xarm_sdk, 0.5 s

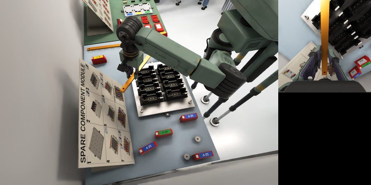R 693 71 1020, 1 0 -100, -74 67 -1, 19. Base. Camera 734 491 1596, -8 -48 -87, -98 19 -2
arm.set_servo_cartesian([693.1, 71.5, 1020.5, -179.6, 0.2, -132.0])
arm.set_gripper_position(138)
base.move(0.0, 0.0, 0.0)

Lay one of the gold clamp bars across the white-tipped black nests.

arm.set_servo_cartesian([696.4, 122.7, 997.7, -179.9, 0.0, -96.5])
arm.set_gripper_position(75)
base.move(-0.1, 0.1, 0.0)
